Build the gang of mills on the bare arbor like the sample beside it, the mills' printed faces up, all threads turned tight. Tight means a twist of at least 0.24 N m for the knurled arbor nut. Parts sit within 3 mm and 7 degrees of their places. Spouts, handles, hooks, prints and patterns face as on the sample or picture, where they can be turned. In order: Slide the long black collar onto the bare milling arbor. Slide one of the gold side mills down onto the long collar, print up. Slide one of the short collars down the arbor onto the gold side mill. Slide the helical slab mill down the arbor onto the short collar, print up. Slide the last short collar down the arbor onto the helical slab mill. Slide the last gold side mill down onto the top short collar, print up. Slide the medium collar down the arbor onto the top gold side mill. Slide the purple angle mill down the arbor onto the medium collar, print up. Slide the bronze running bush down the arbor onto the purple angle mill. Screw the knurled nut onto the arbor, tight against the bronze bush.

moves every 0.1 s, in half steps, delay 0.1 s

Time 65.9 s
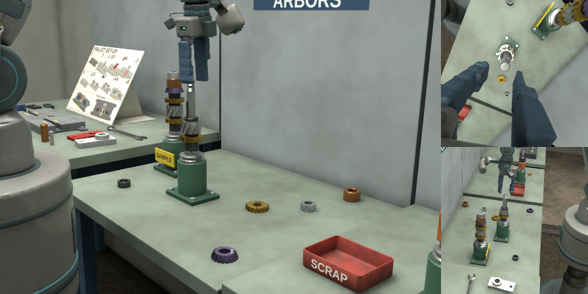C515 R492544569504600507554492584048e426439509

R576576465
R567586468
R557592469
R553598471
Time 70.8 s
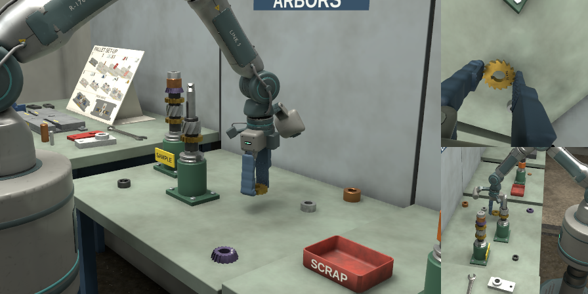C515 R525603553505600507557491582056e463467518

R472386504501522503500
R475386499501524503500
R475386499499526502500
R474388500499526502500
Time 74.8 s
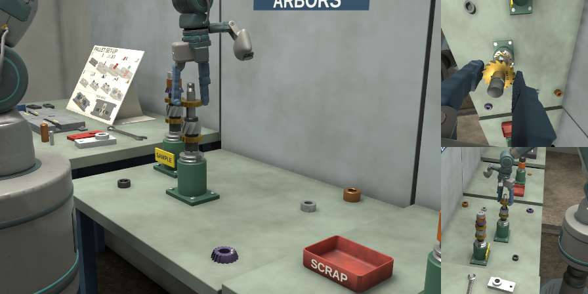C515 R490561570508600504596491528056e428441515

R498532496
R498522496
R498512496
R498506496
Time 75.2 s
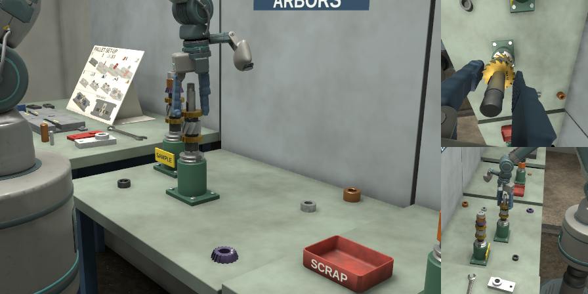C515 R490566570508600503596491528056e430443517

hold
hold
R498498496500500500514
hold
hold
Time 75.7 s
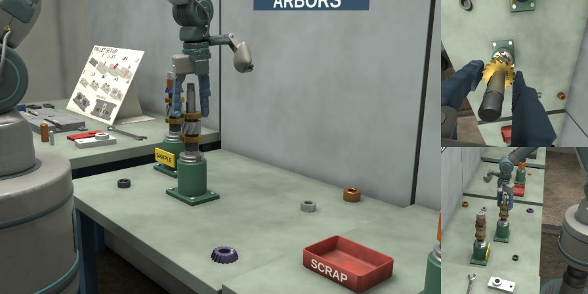C515 R490567570508600503596491528057e430443517

hold
hold
R499496497
R501488498
R503466499
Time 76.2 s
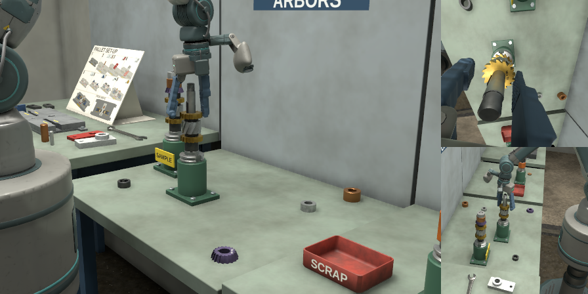C515 R490566570508600503596491528070e430443517

R503442499
R500416500
R496400502
R485404517
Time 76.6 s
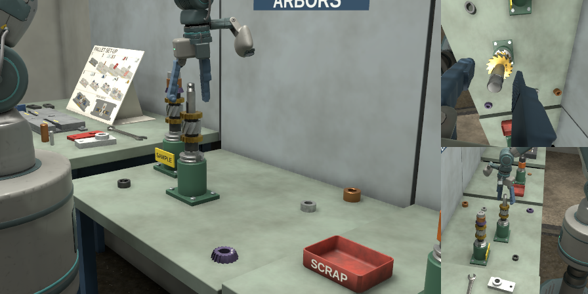C515 R490551570508600504596491528070e425439512

R471426536499500502479
R453470558498498503500
R439512565498498503500
R432548561498498503500
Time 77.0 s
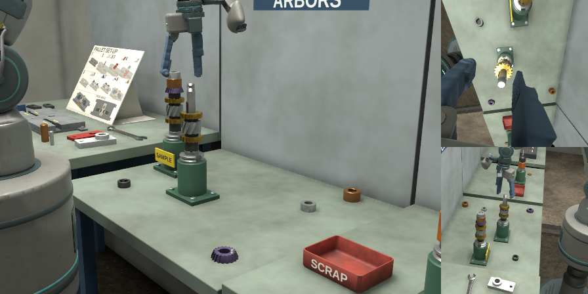C515 R482544580507600502596493529050e421439514

R432564550
R434578535500498504500
R436584524
R439588514
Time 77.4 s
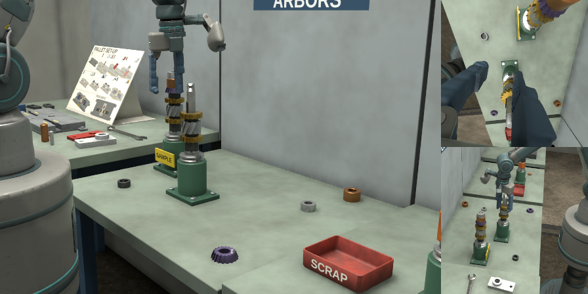C515 R469559589505600501595495530049e421442523

R442588511
R441588504501498503500
R442590502
R443590498
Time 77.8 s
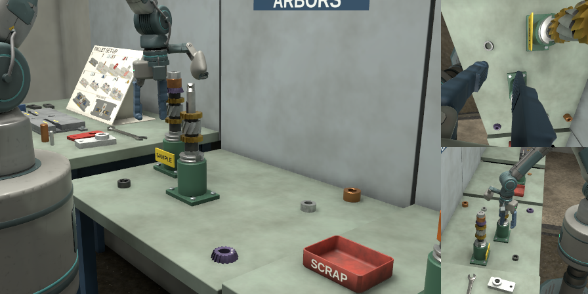C515 R457577591504600501595496531049e421447531

R444590496
R441590492
R445588490
R450580490499500502500
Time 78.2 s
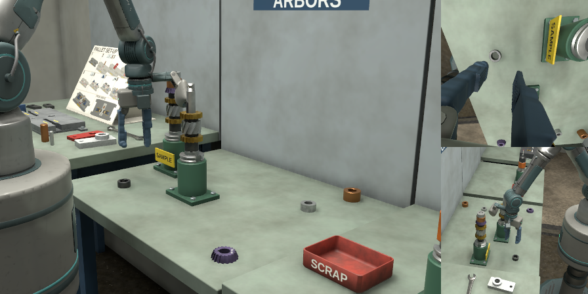C515 R446596591504600501595496531049e420453541

R459566491
R470548491
R481532493
R491516495
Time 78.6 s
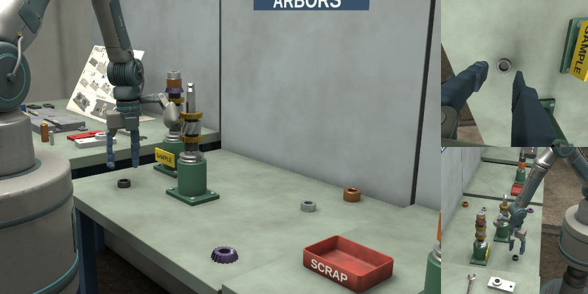C515 R440608590503600500595497531049e420459548

R497504498
hold
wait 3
R500498496
hold
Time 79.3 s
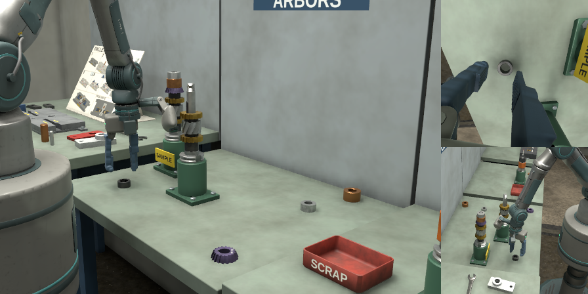C515 R440608590503600501595497531049e420460549

hold
hold
R496510500
R494526501
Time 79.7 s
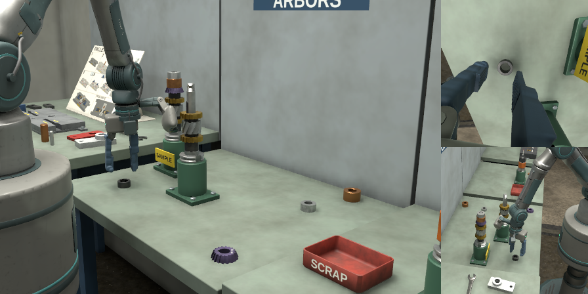C515 R439610590503600501595497531049e420460549

R496542500
R498546499
R499538497
R501524498503500499500
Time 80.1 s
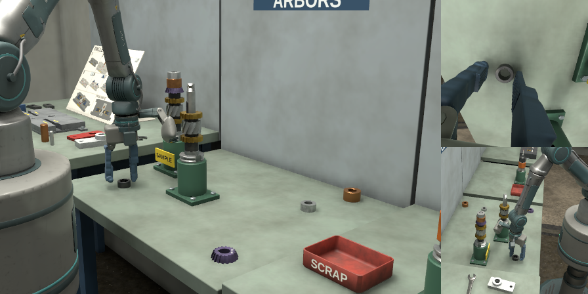C515 R439618590503600500595497531049e422466554

R500508500
hold
hold
R499498497
hold
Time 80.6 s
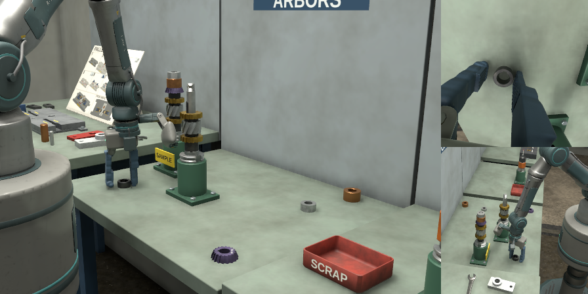C515 R439620590503600501595497531049e423467555

R499498497500500500460
R499496497500500500460
R499496497500500500460
R499496497500500500465
hold
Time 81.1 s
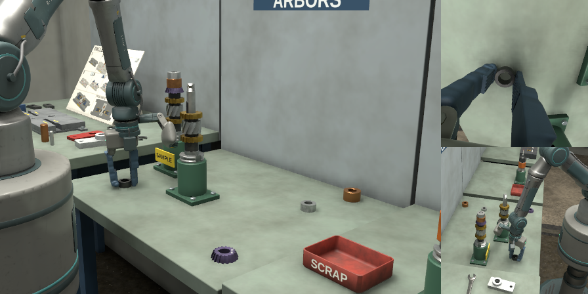C515 R439620590503600501595497531034e423467555

hold
R498490499
R498478499
R501456494500492500500
R506432487502476501500
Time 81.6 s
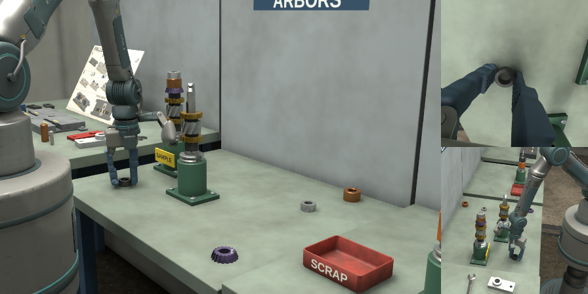C515 R439617590503600501595497531034e422465553

R511408479502458501500
R511394471502446501500
R509386470502440501500
R509384470501438503500
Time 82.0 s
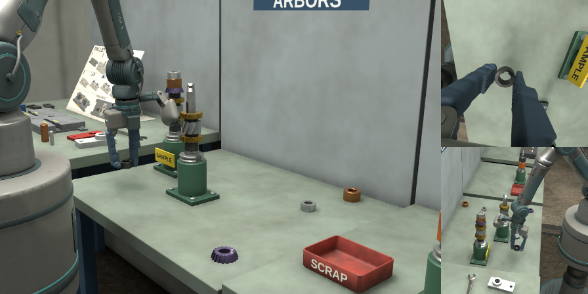C515 R441599586502600503582496558034e419450538

R510384473501438503500
R513384475501438503500
R518384478502438501500
R525384478500438500500
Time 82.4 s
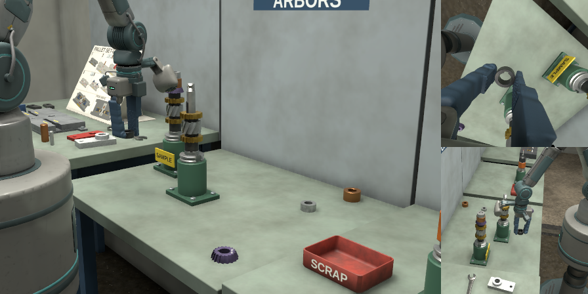C515 R443576581499600505550496587034e414439520

R536388480500438500500
R545394481498436499500
R560402483498436499500
R574412482498436499500
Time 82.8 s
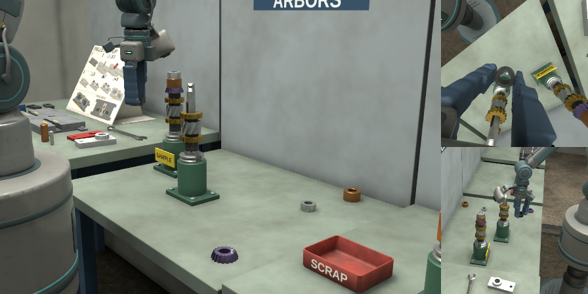C515 R451554577498600504508496600034e410434509

R589426482500436500500
R600442482501436498500
R598464483502442497500
R587484485500450496500
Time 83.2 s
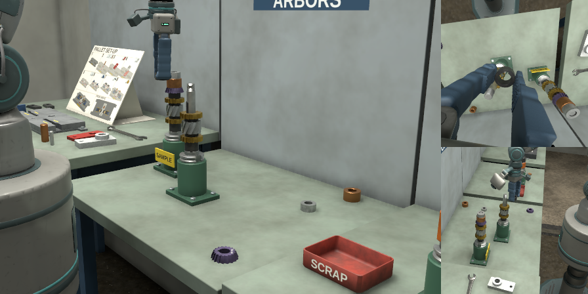C515 R469541573497600503465496594034e416435507

R560498490499462497500
R532508494499476497500
R512508496501488498500
R502504497
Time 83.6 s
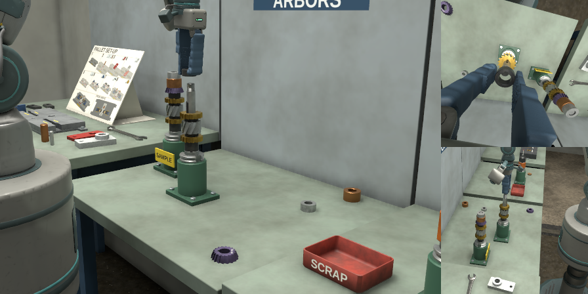C515 R480541572497600502444497583034e420437509

hold
hold
hold
R497500498
R497504498499502497500
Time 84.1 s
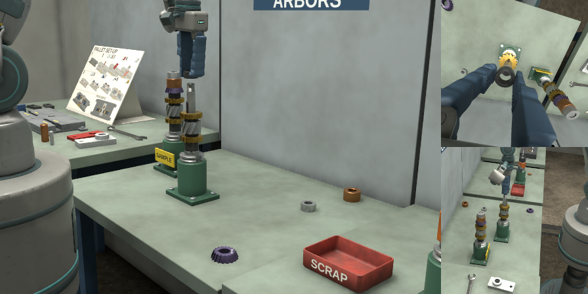C515 R480542572498600503443496582034e420437509

R497506498
R497508498
R497512498
R499516497
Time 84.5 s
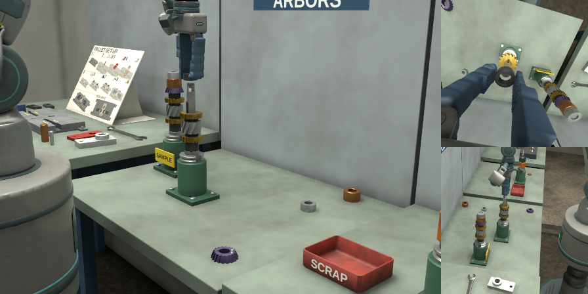C515 R480544572499600502444497583034e421437510

R499518497
R499518497
R497520498
R497522498
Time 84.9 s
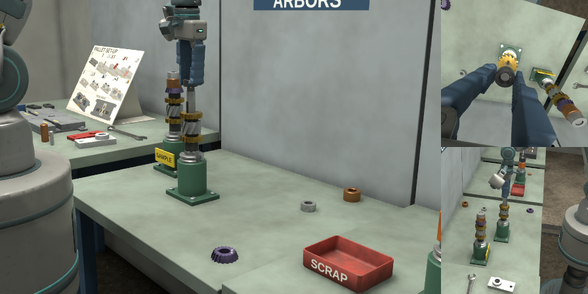C515 R480548572499600502444497583034e422438511

R499528497
R499530497
R498532499
R497524498
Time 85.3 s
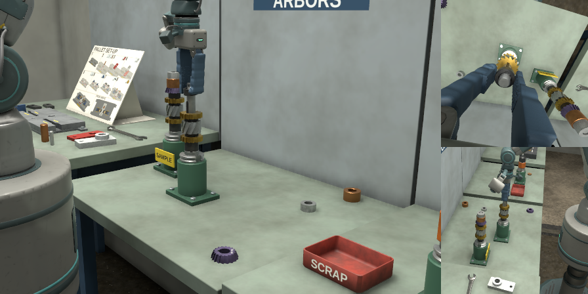C515 R480554572499600502444497583034e424439513

R497520498
R497512498
hold
R497500498
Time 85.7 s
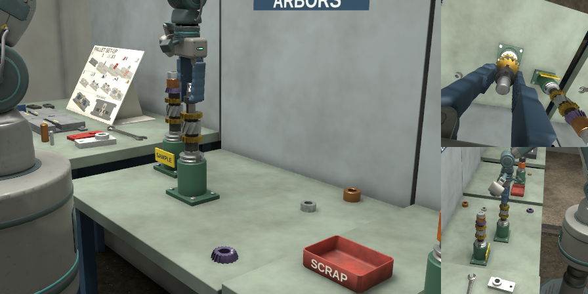C515 R480558572499600502444497583034e425440514

hold
hold
R497508498
R497520498
R497526498
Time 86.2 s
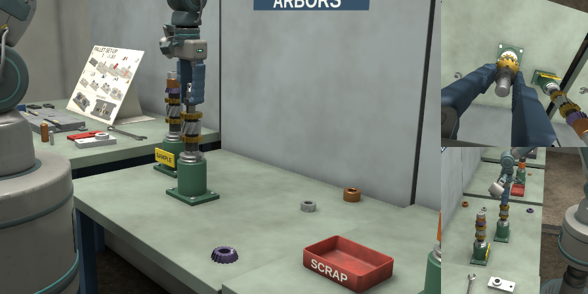C515 R480560572499600502444497583034e426440515

R497522498
R497514498
R497506498
R497502498
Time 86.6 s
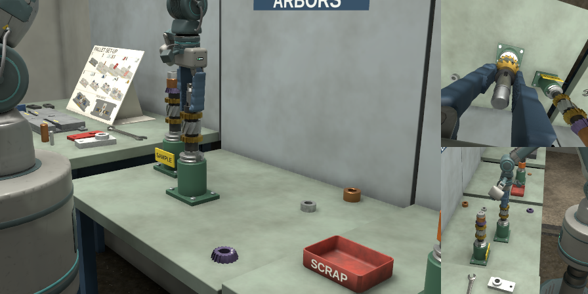C515 R480563572499600502444497583034e427441516

hold
hold
R497500498502500501513
hold
hold
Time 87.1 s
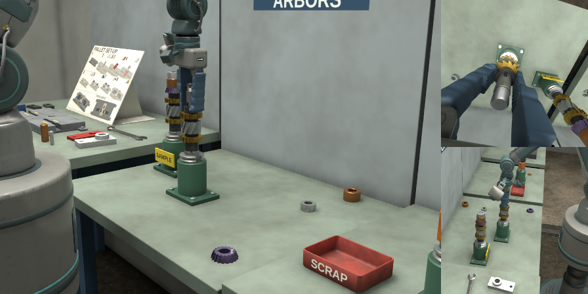C515 R480564572498600503444497583039e427442516

hold
R498496499
R497492501
R496476502
R497454501
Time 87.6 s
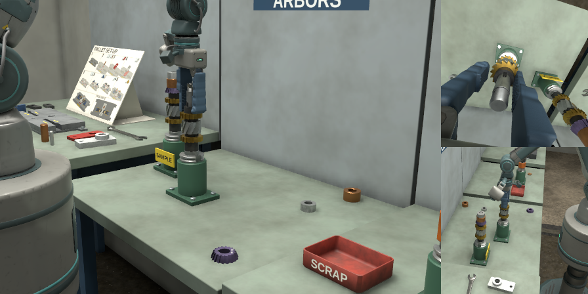C515 R479563572498600503444497583047e426441516

R497426498
R500402496
R504402474500500500521
R511428436500502500500
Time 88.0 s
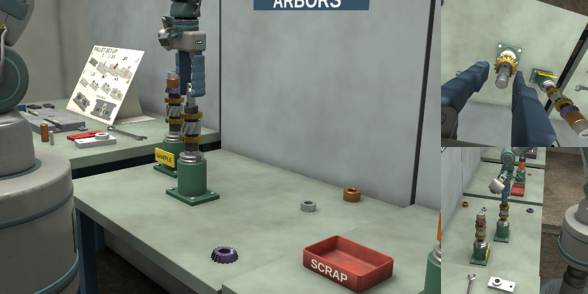C515 R479545571499600503444497583050e421437509

R518468403502504501500
R522498389
R523524390502504501500
R522542396502506501500
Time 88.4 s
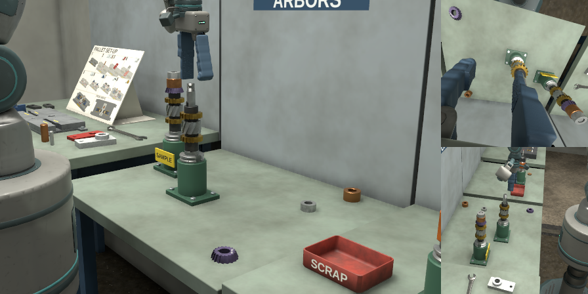C515 R483542554498600505445495584068e417433499

R520558402502506501500
R520566407500506500500
R520572414500504500500
R520576418500504500500
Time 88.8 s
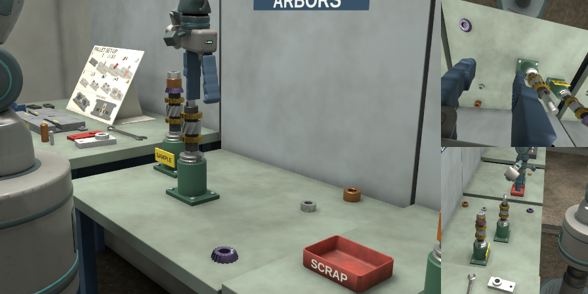C515 R487554535498600506449493586068e422434495

R519580420500504500500
R518584422500504500500
R518584424500504500500
R517584426500504500500
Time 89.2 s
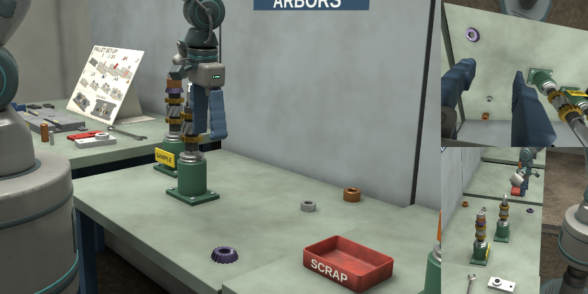C515 R491571519497600508451492587068e433438494

R518584429
R518586429500502500500
R518586429
R518586429498502499500
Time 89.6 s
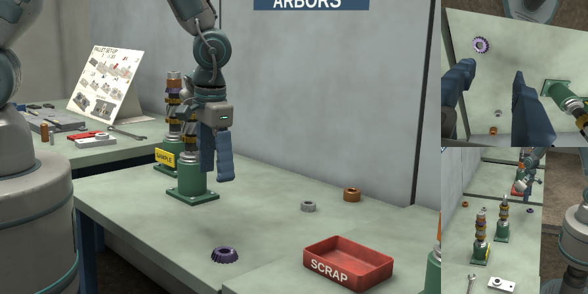C515 R495589504496600509453491588068e449446490

R515580434498502499500
R512570442
R508554456
R506540471498500499500
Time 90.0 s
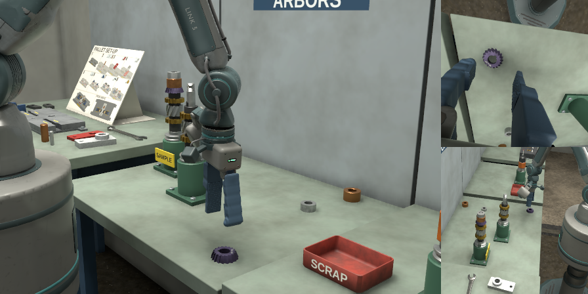C515 R499605492496600508454491588068e461455484

R502524485
hold
hold
hold
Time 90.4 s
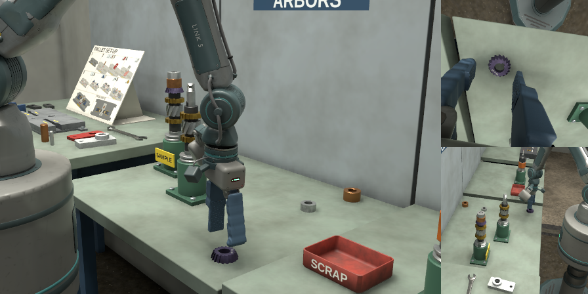C515 R500609489496600508453491588068e464458483

R497498501
hold
R496498502
R496498502
hold
